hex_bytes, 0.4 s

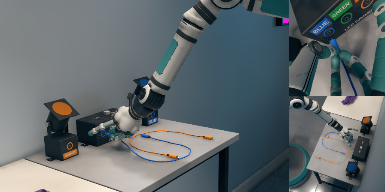R -129 495 1508, -57 65 51, 48 76 -44, 5, tips 0 -8 143, 89 -29 145, 9 7 144, -9 7 144, -89 -29 145. Base. Camera 1399, -1 23 97, 100 3 0

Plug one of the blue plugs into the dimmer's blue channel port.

7F67B9856800800800FFF800800800800800800800800800800800800800800800800800800
